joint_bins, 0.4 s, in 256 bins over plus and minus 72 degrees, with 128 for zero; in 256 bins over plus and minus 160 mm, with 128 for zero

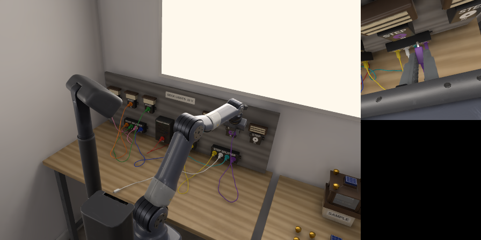R joints 15 39 50 8 63 -16, 693 -141 275, 48 0 -88, -1 -100 0, 12. Torso joints 425. Base. Camera -565 -412 1037, 79 38 -49, 45 -89 4

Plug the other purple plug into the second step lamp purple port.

122 131 133 125 120 134 0 128 128 128 128
